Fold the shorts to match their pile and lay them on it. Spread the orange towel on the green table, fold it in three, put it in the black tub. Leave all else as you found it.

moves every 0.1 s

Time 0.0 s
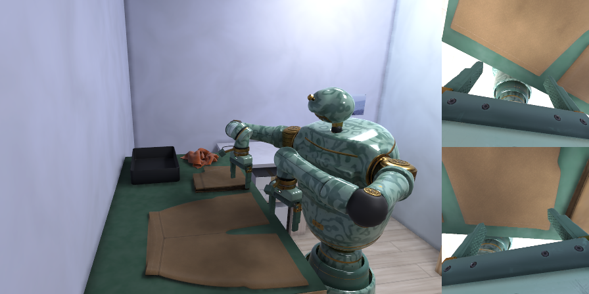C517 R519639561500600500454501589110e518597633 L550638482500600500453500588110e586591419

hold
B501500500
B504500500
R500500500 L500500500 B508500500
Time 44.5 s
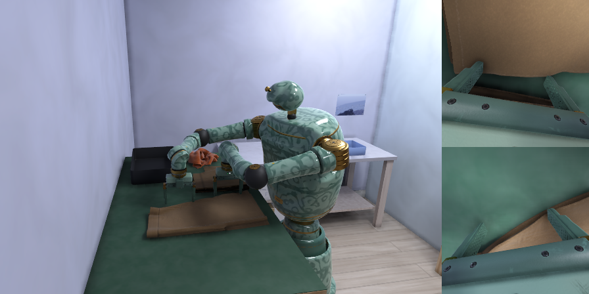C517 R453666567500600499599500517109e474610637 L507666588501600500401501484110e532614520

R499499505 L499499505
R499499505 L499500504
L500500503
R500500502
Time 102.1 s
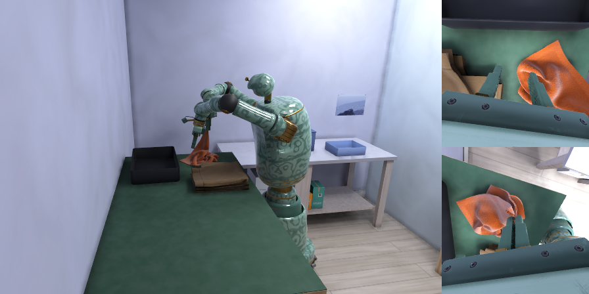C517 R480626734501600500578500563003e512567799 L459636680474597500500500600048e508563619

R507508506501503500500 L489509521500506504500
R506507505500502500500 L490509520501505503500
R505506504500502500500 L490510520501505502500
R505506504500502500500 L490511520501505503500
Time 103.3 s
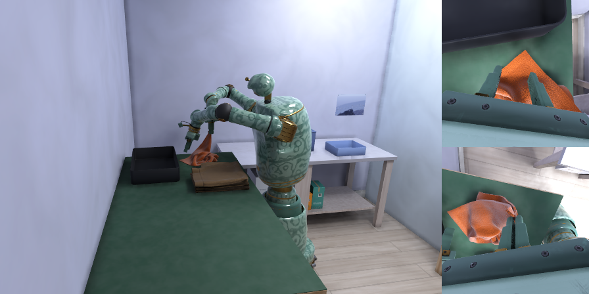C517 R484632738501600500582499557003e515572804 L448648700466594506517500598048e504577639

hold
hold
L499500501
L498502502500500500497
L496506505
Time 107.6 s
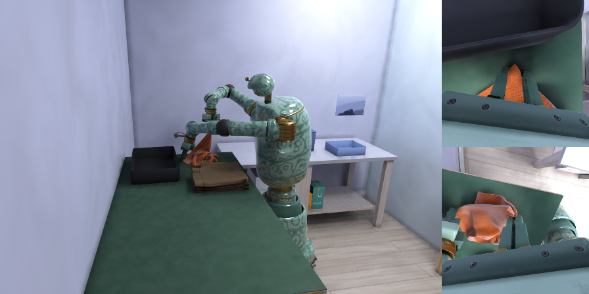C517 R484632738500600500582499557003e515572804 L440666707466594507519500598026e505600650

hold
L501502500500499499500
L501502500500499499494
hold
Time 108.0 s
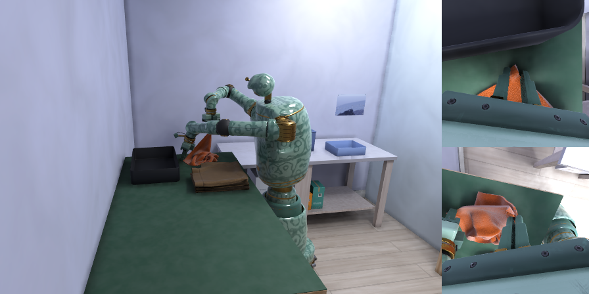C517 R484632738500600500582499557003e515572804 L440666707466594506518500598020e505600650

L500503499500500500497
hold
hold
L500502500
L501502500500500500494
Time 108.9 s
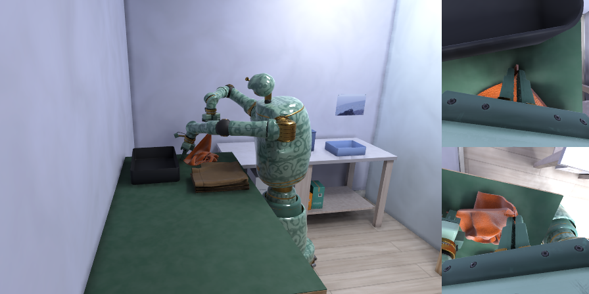C517 R484632738500600500582499557003e515572804 L440666707465594507518499598007e505600649

hold
L501503499
hold
L500503499500500500500
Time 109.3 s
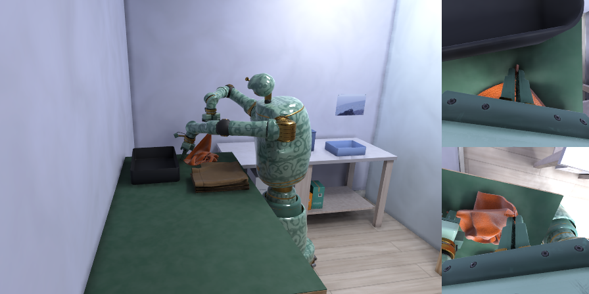C517 R484632738500600500582499557003e515572804 L440666707466594507518500598004e505600650

hold
hold
L500502499
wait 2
R500498500500500501500 L501499498500499500500e499503497
R499496500500499501500 L503494497500497500500
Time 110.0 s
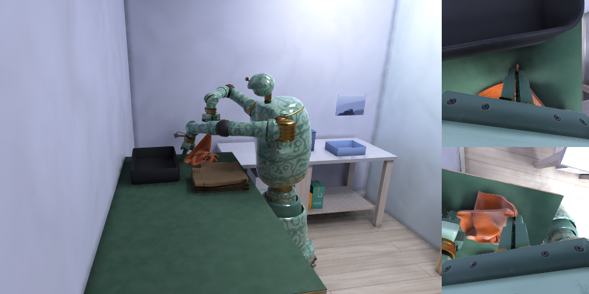C517 R484631738500600500582500557003e515572804 L440666707466594507517499599004e505600649

R498493501500498502500 L505486496501495500500
R498490502500497502500 L506478494502493500500
R497487502499497503500 L508473492502492500500
R495486501499496503500 L509471491502491500500
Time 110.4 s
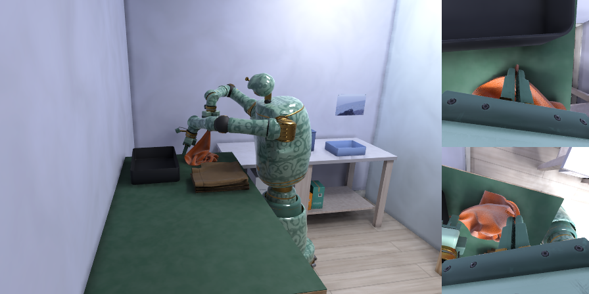C517 R482627739496600499579504561003e517571805 L443656704465593505507497600004e503594643

R495485502500496503500e502501502 L510469492502491499500
R495484502500496503500e501502501 L510469491502491499500
R495484502500496504500e503498501 L510470490502490500500
R494484501500495504500 L510470490502490500500
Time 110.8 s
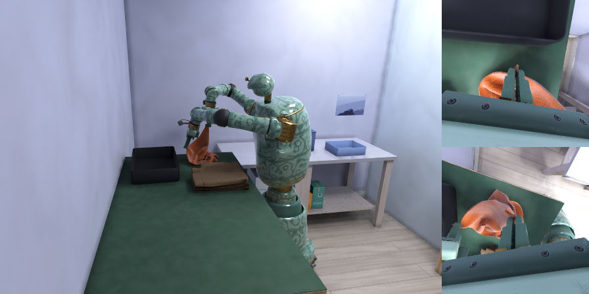C517 R480620740491600499575508566003e518571805 L447643700464593504492493599004e502584637

R493483501500495505500 L511470490501491500500
R492483501500496506500 L511471489501491501500
R491483501500496507500 L511471488501491502500
R491482500500495507500e500501500 L512471487501492501500
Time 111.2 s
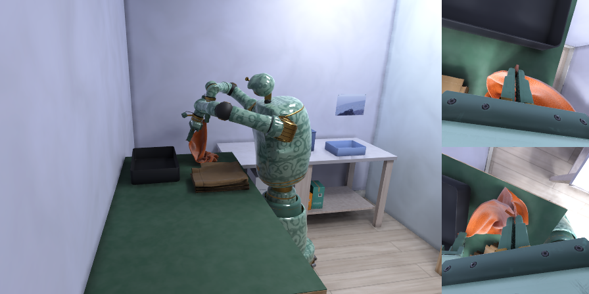C517 R476612740482598498569514571003e519569805 L452630695462592501479491597004e504574631

R491481500500495506500 L512471487501492501500
R490482501500495506500 L512471487501491501500
R490481500500495507500 L513471488500491501500
R490480500500496507500 L512471488500491501500
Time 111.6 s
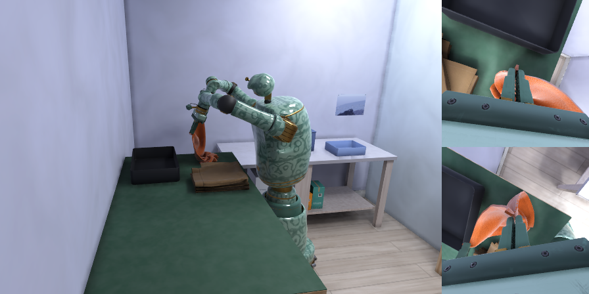C517 R472604740473596496562521576003e520568805 L457617690460592497467489594004e507564626

R490479500500496507500e499498498 L512471489501491502500
R491479499500495506500e498499498 L511471489501491502500
R492479499501495506500 L510471490501491501500
R493478499501496507500 L510470491501492502500e509485495
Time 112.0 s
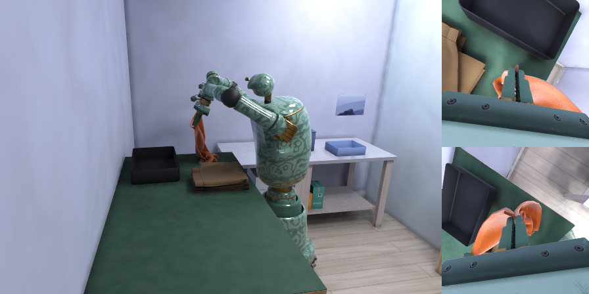C517 R467595740465593494554525580003e520567804 L462604685459591494455486588004e511556622

R493477499500496509500e499500499 L510469493501493505500
R493476499500496510500 L508468494502494507500
R493476500501496510500 L508468494502495508500
R493474499501496510500 L508468494502495509500
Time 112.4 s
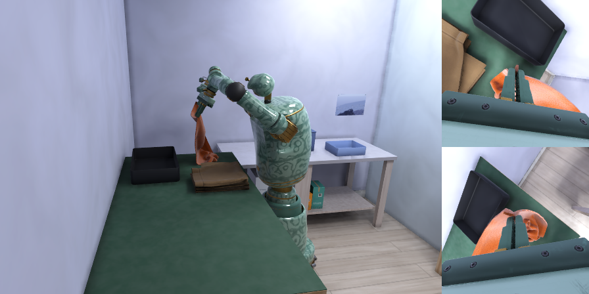C517 R464584740452587492545532583003e520565804 L465590683450586492450478584004e516549619

R493474498500497510500e498499498 L508467494502495509500
R493473498500497510500 L507466495502495509500
R493473499501497510500 L506467496502494509500
R495472499501496510500e498497497 L506466496502494509500
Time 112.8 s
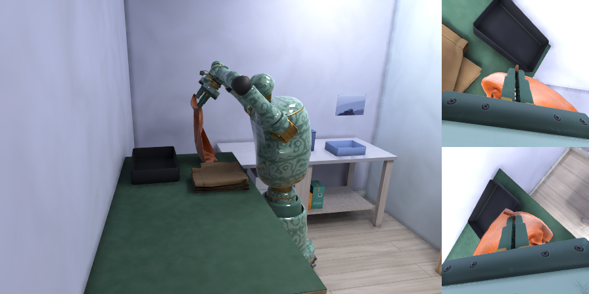C517 R461572739440579490536537586003e520564803 L468575681439579490447468578004e523541618

R496471499501496510500 L506466497502495509500
R496471499500497510500 L504466498502495509500
R497469499500498510500 L502466499501496509500
R498469499500498510500e498496496 L502466499500498509500
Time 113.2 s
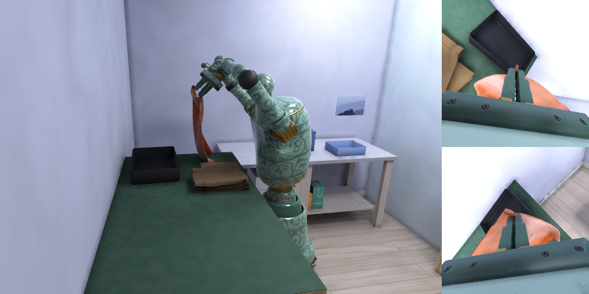C517 R459559739430570488526541587003e520562802 L470560680430570488447460574004e530534619

R499468499499499510500e497497496 L501466500500499508500
R499467500498500509500 L500466500499499508500
R500466500499500508500 L501465500499500509500e509493505
R501465500499500509500 L501464500499500509500e505496504
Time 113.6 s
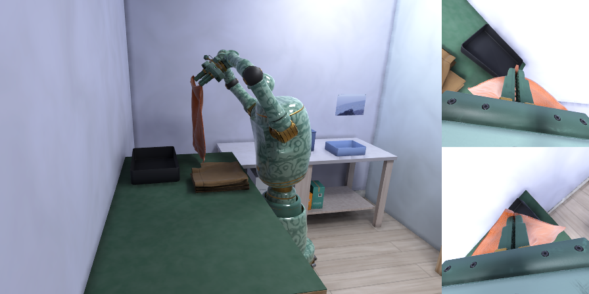C517 R459545739421560486520546587003e520559800 L470545680422561486452454574004e536530621

R500465499499500509500 L500465499499500509500e506496506
R500464500498500509500e497492492 L500466501498500509500e509494507
R501467500498500508500e497493493 L500469501498500508500e507496506
R502472500499500507500e500492494 L500473500499500507500e503498505
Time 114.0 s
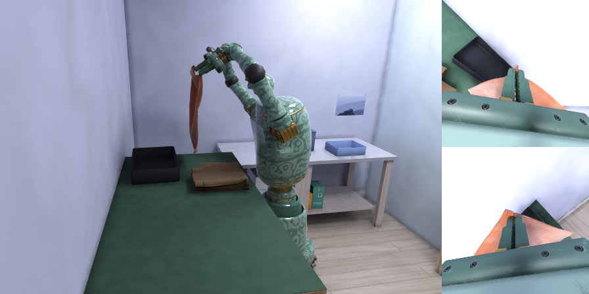C517 R459530739415550485514550585003e519555797 L470531680415551485457451576004e539528624

R502480500500500505500 L500481500500500505500e501499503
R501487500500500503500 L500488500500500503500
R501494500
R501498500
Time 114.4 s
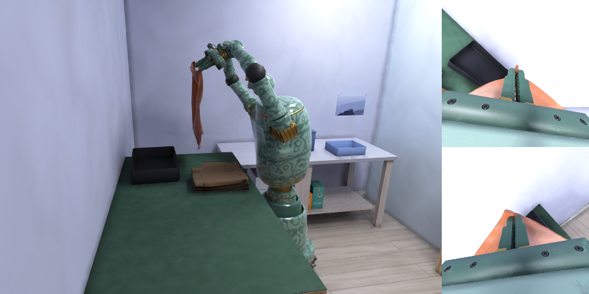C517 R460526739413547485512550585003e520552796 L470526680413547485459449576004e539528625

hold
hold
hold
L501499500
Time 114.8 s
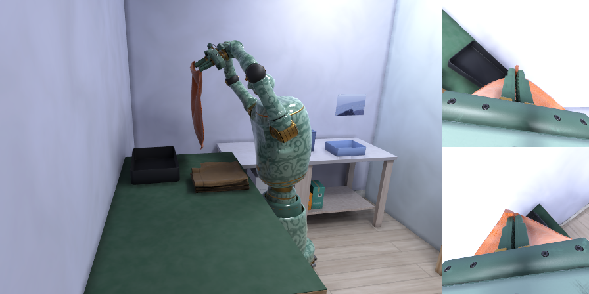C517 R460526739413547485512550585003e520552796 L470527680413547485459449576004e539528625

hold
hold
hold
hold
